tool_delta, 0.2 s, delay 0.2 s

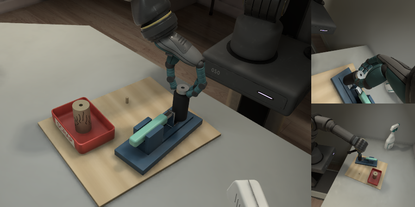R 75 390 512, -1 100 -1, 91 0 -43, 22, tips 12 22 104, 20 56 105, 5 57 105. Camera 1259, 4 65 76, 100 -6 0

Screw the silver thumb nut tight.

R500501500500500509482t501509498i499495499m500495499
